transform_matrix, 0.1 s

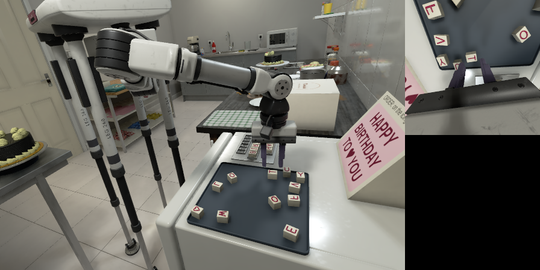R 731 80 54, 0 0 -100, -86 -52 0, 34. Base. Camera 989 -406 409, -68 60 -42, 70 70 -12
matrix: 0.516 -0.857 -0.003 0.731 -0.857 -0.516 -0.003 0.080 0.001 0.004 -1.000 0.054; gripper: 0.034
base: 0.000 0.000 0.000

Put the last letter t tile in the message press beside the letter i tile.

matrix: 0.462 -0.887 -0.004 0.733 -0.887 -0.462 -0.003 0.076 0.001 0.004 -1.000 0.048
